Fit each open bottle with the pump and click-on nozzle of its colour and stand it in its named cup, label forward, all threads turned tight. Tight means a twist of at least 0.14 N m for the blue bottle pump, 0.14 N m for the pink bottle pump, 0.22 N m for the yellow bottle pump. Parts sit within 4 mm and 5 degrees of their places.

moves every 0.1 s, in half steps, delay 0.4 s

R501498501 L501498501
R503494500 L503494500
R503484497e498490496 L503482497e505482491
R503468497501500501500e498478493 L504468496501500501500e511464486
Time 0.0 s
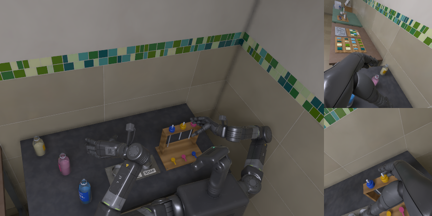C546 R577770483414551497503511599096t515488623i521606624m504606625r487607622l472604602e677783492 L470740426470556577594503534096t515512623i521394624m504394625r487393622l472396602e484755335

R503454497e501464487 L503454494e514446483
R503446497e501456487 L504446496e515438484
R501438499e500450486 L503438497e515432487
R501442501e501452487 L501442501e514432488
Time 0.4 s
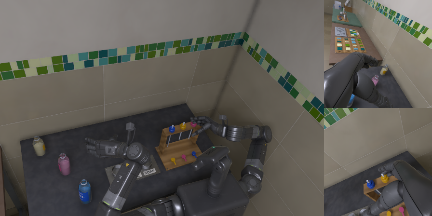C546 R577769482414551497503511599096t515488623i521606624m504606625r487607622l472604602e677782492 L470738426470556577594503534096t515512623i521394624m504394625r487393622l472396602e485754335

R503450503e504456487 L502450504e510438490
R501454501e505458489 L502452504e508440491
R500454503e505456489 L502454504e507442493
R500454503e504456490 L500452503e507442493
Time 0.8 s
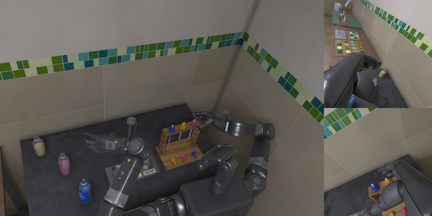C546 R578758482414550498503510599096t515488623i521606624m504606625r487607622l472604602e677774490 L470727424470555578594504534096t515512623i521394624m504394625r487393622l472396602e488742332

R500454503e504456490 L500454503e507444493
R502456504e503458491 L500454503e506444494
R502454504e503456491 L502452504e507442496
R502452504e501456493 L502450504e506442497
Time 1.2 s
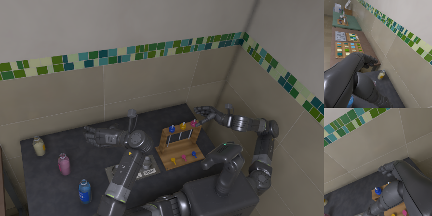C546 R577747482414550498503510599096t515488623i521606624m504606625r487607622l472604602e678763487 L470717425470556578594504534096t515512623i521394624m504394625r487393622l472396602e490727330

R500454503e501456493 L500452506e506444497
R500456503e500458494 L499454504e504446498
R500460503499500499500e501460496 L499460504499500499500e503448497
R502470504e504468496 L500470503e500456497
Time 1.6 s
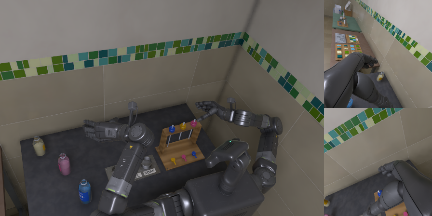C546 R578738482414550498503510599096t515488623i521606624m504606625r487607622l472604602e678755485 L470708425470556578594503534096t515512623i521394624m504394625r487393622l472396602e491716328

L502484504
R500496503
hold
hold
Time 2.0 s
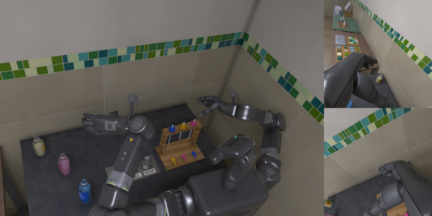C546 R577731482414551497503511599096t515488623i521606624m504606625r487607622l472604602e678749485 L470701425470556577594503534096t515512623i521394624m504394625r487393622l472396602e492709328

hold
hold
B500501500
B499508501
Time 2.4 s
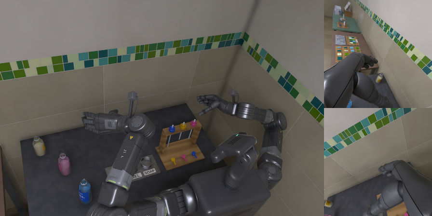C546 R577731483414551497503511599096t515488623i521606624m504606625r487607622l472604602e679746484 L470700426470556577594503534096t515512623i521394624m504394625r487393622l472396602e491705328

B498519503
B496531506
B495541508
B494550510
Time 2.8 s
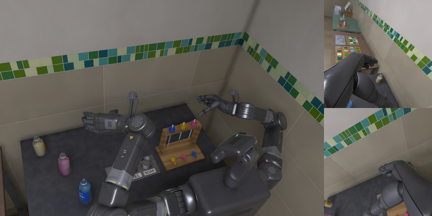C546 R577730482414551497503511599096t515488623i521606624m504606625r487607622l472604602e678746484 L470700426470556577594503534096t515512623i521394624m504394625r487393622l472396602e491705328

R494498497 B494557510
B493559510
B493559510
B493555510
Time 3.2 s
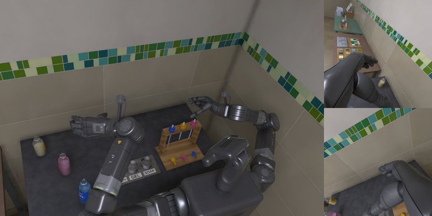C546 R561730475414551495501511599096t515488623i521606624m504606625r487607622l472604602e661746479 L455700416468556576593503536096t515512623i521394624m504394625r487393622l472396602e478706318

B494549510
B495541508
B497530506
B498518503
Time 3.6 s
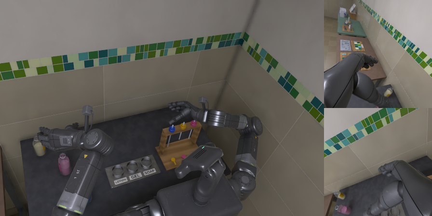C546 R536730462414551493498511599096t515488623i521606624m504606625r487607622l472604602e638746469 L432700400467556576592503539096t515512623i521394624m504394625r487393622l472396602e459705303

hold
hold
hold
hold
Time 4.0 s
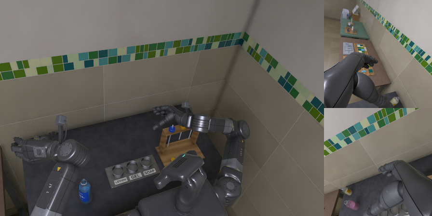C546 R523730454414551492497510599096t515488623i521606624m504606625r487607622l472604602e627747464 L420700390465556575592503540096t515512623i521394624m504394625r487393622l472396602e450705295

hold
hold
hold
hold
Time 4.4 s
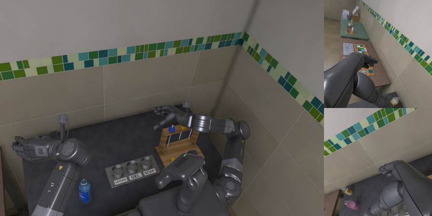C546 R525731455414551492497511599096t515488623i521606624m504606625r487607622l472604602e626747463 L422699391465556575591504540096t515512623i521394624m504394625r487393622l472396602e449705294

hold
hold
hold
hold
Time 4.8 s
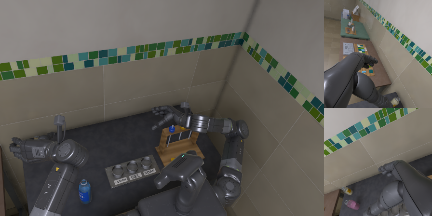C546 R523730454414551492497511599096t515488623i521606624m504606625r487607622l472604602e624746463 L420700390465556575591503540096t515512623i521394624m504394625r487393622l472396602e449705294

Lr500504501
Li501500500m501500500r500524499l501512505
Li502500500m502500500r501558481l505543504
Lr502560455l507563481
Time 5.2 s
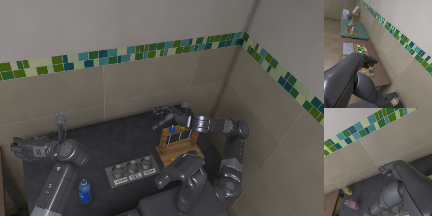C546 R524730455414551492497511599096t515488623i521606624m504606625r487607622l472604602e624746463 L420700391465556575591503540096t515512623i521394624m504394625r487393622l472396602e449705294

Li502500500r502540450l506551455
Ll502523457
Lr501501488l500503475
Lr501500497l500500494
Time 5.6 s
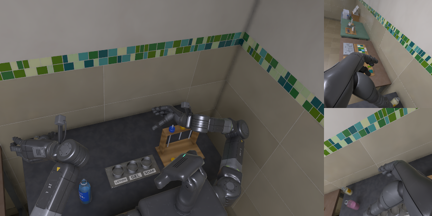C546 R524730454414551492497511599096t515488623i521606624m504606625r487607622l472604602e624746463 L420700390465556575591503540096t515512623i523395624m506394625r488448604l476438606e449705294

Lr501500498l501500498
Rr500497501 Lr500500496l501499497
Ri501500500m501500500r500476499l501488505
Ri502500500m502500500r501442481l505457504
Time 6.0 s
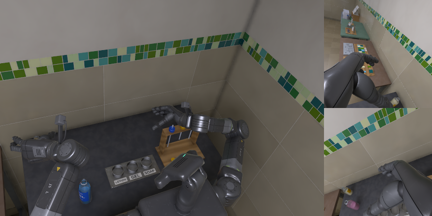C546 R524730455414551492497511599096t515488623i521606624m504606625r487607622l472604602e625746463 L420700390465556575591503540096t515512623i524395624m506394625r490460570l478462562e449705294

Rr502439455l507437481
Ri502500500r502460450l506449455
Rl502477457
Rr501499488l500497475
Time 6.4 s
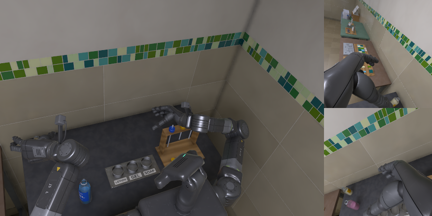C546 R524730455414551492497511599096t515488623i522605624m504606625r487592622l472598606e625746463 L420700390465556575591503540096t515512623i524395624m506394625r490460567l479461560e449705294

Rr501500497l500500494
Rr501501495l501500496
R500500500497498500500
R498502496494496500500r500500498l501500498
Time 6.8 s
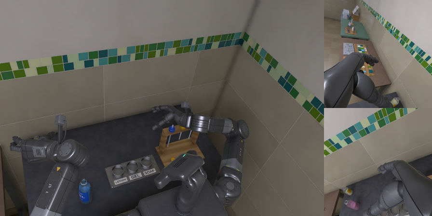C546 R524730454414551492497511599096t515488623i524605624m506606625r489539572l478538565e625746463 L420700390465556575591503540096t515512623i524395624m506394625r490460567l479461559e449705294

R496506493490494502500r500500499l500500499e501502499
R493508487485492505500e508500497
R491510480478490506500e510506498
R491510475470486508500e513504495
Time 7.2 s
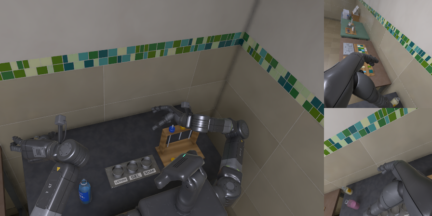C546 R523730454414551490496512599096t515488623i524605624m506606625r490540567l479539560e624746463 L420700390465556575591503540096t515512623i524395624m506394625r490460567l479461559e449705294

R489508471465484508500e511508497
R488506466458482509500e515504495
R489502462452482512500e515510495
R492496459444482515500e520514494
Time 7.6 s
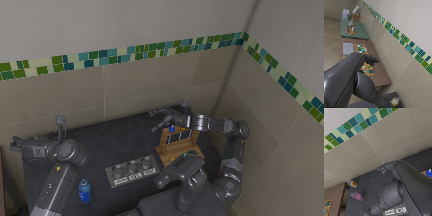C546 R521732450414546478488525596096t515488623i524605624m506606625r490540566l479539559e626747463 L420700390465556575591503540096t515512623i524395624m506394625r490460567l479461559e449705294

R495482459438482518500e518512493
R495474462428484520500e521512492
R499462469423486523500e525514491
R502446480419488525500e525514491
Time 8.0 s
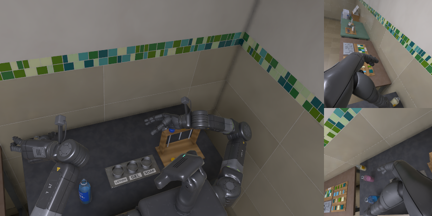C546 R519733443415532459477548585096t515488623i524605624m506606625r490540566l479539559e628748462 L420700390465556575591503540096t515512623i524395624m506394625r490460567l479461559e449706294

R507434493410490528500e525510488
R509424514404494528500e527514489
R515418536399500531500e529514487
R520416563396504531500e527516487
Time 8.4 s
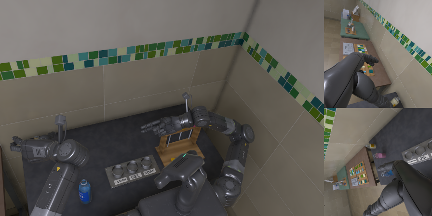C546 R518726435418496443461576552096t515488623i524605624m506606625r490540566l479539559e632751461 L420700390465556575591503540096t515512623i524395624m506394625r490460567l479461559e449705294

R525418590392508532500e528510485
R531428618386512532500e525512485
R540444643383516532500e527512484
R548468662382520531500e531514482
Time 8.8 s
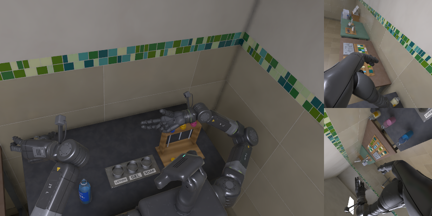C546 R521707440426443465442581491096t515488623i524605624m506606625r490540566l479539559e639753458 L420699390465556575591503540096t515512623i524395624m506394625r490460567l479461559e449705294

R556496676382524531500e532512481
R564526682380528530500
R574556686379532528500
R582586675380534527500
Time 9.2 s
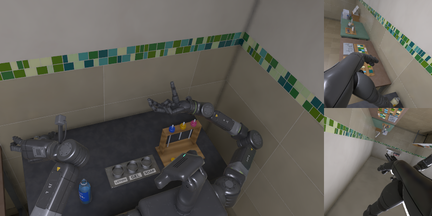C546 R529695469440424526425541448096t515488623i524605624m506606625r490540566l479539559e644755455 L420700390465556575591503540096t515512623i524395624m506394625r490460567l479461559e449705294

R587612658383536527500e526510481
R591634634386538524500e522512483
R589640607389536524500
R572606575397532529500
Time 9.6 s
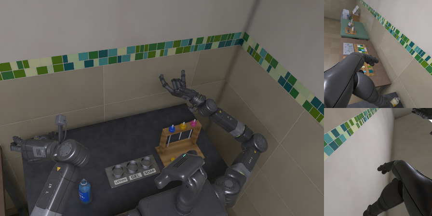C546 R543705505463461585412484455096t515488623i524605624m506606625r490540566l479539559e650756451 L420700391465556575591503540096t515512623i524395624m506394625r490460567l479461559e449705294

R553568548403528538500
R535544525410524539500
R538552509414526529500e494480506
R548570499421528516500
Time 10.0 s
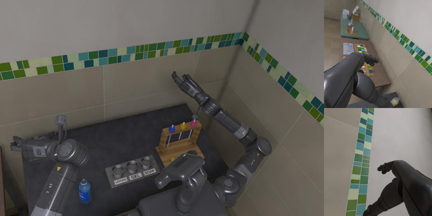C546 R561732528487526596413451501096t515488623i524605624m506606625r490540566l479539559e653758448 L421699391465556575591503540096t515512623i524395624m506394625r490460567l479461559e449705294

R556580487425526506500
R555578478432522502500
R550566468438520501500
R542556462443518498500
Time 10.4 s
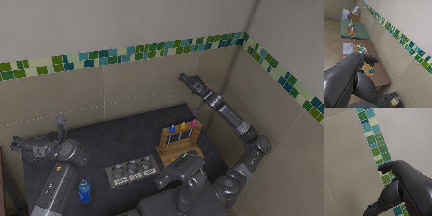C546 R568743530490568573426446541096t515488623i524605624m506606625r490540566l479539559e652756450 L420700391465556575591503540096t515512623i524395624m506394625r490460567l479461559e449705294

R534546461449514498500
R529536461455510498500
R525528465463508498500
R519520468470506499500
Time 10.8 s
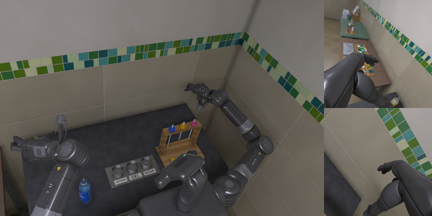C546 R579760523497594534437472572096t515488623i524605624m506606625r490540566l479539559e654754448 L421700391465556575591503540096t515512623i524395624m506394625r490460567l479461559e449705294

R515514476477506498500
R511510483483504498500
R505506491490502499500
R501502496
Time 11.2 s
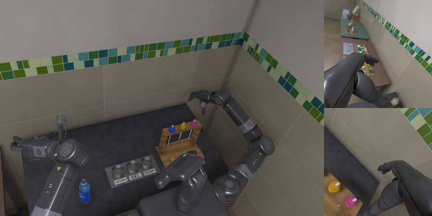C546 R584766515499599510441491580096t515488623i524605624m506606625r490540566l479539559e654753448 L420700391465556575591503540096t515512623i524395624m506394625r490460567l479461559e449705294

hold
hold
hold
hold
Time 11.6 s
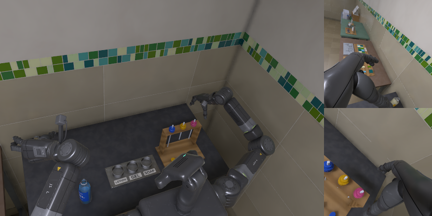C546 R586768512500600500443500582096t515488623i524605624m506606625r490540566l479539559e655753448 L420700391465556575591503540096t515512623i524395624m506394625r490460567l479461559e449705294

hold
R499498501
hold
hold
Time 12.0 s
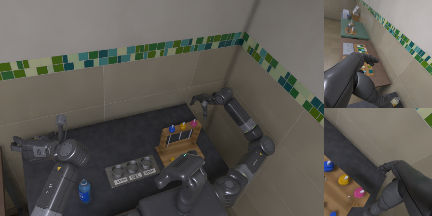C546 R586767512500600500443500582096t515488623i524605624m506606625r490540566l479539559e655753448 L421700391465556575591503540096t515512623i524395624m506394625r490460567l479461559e449705294

Le492504503
Le480512509
Le472520515
R499502501500496500500t500504501i500493501m500496500 L497512506500502500500t500496501i500507501m500504500e466530515
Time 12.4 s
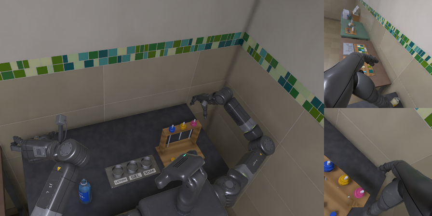C546 R586767512500600500443500582096t515488623i524605624m506606625r490540566l479539559e655753448 L420700391465556575591503540096t515512623i524395624m506394625r490460567l479461559e449705294

R499506501500488500500t500509501i500488501m500491500 L490546516501510499500t500491501i500508501m500509500
R499510501500478500500t500511501i500486501m500488500 L488582527503518500500t500489501i500507501m500511500
R497514500500472500500t500513500i500488500m500488500 L484608534504522498500t500494500i500505500m500505500
R497512500500470500500t500512500i500489500m500488500 L484610537504522498500t500498500i500501500e427636527
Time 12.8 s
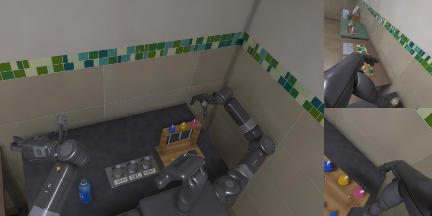C546 R586767512500600500443500582096t515488623i524605624m506606625r490540566l479539559e655753448 L421700391465556575591503540096t515512623i524395624m506394625r490460567l479461559e446707296

R499512501500470500500t500513500i500489500m500488500 L484606534504522498500t500484501i499509501m500508500r500499498l500500499
R499512501500472500500t500507500i500496500m500488500 L487598534504522498500t500499500i500501500m500502500r500500499l500501500
R499514501499472501500t500506500i500495500m500495500 L490598537506522500500e460710589
R500514500499470501500t500504500m501495500 L488606538504522498500l500500501
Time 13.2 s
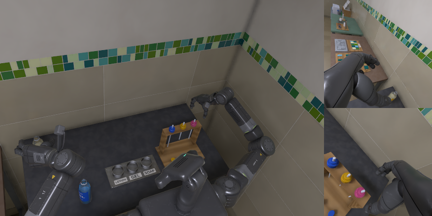C546 R586770512500600500430500571070t515503624i524587626m506591625r490540566l479539559e655754447 L418718397476554580596502528083t515502624i524405626m506403625r490460567l479461559e432728299

R501516501499470499500t500504500 L485616536504522498500
R501514499499470499500i500498500 L485612536504522498500
R501514499500468500500t501517498i499491499m500491498r500500498l500501499 L485612536504522498500e564636503
R501514499501468501500t500501500i500499500m499500500r499500500l500501500 L485612536504522498500e570614487
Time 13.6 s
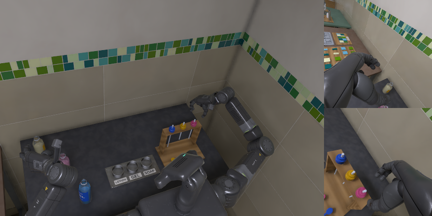C546 R586772512499600500419500558054t515511624i524581626m506581625r490540566l479539559e654755448 L417734403487552584599501515078t515499624i524406626m506406625r490460566l479462559e424757311

R500514500500468500500i500502500m500501500 L485612536506522500500e573598481
R500514500500470500500r500500501 L487612537506522500500e572580480
R499514499500468500500i500502500 L485614539504522498500
R500514500500468500500 L485612539504524498500
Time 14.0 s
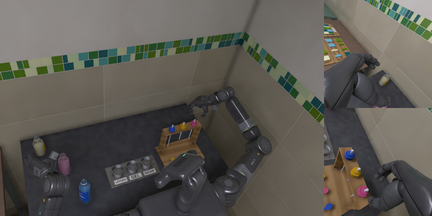C546 R586775512500600500408500540038t516521624i523574625m507575625r490540565l478539559e653757449 L414757410500550587600500500080t515501624i524406626m506406625r490460566l479461560e431790318

R500514500500468500500 L485612536504524498500
R500514500500468500500 L485612536506522500500
R500514500500470500500 L484612537506522500500
R499514499499470499500e479498513 L485610539506522500500
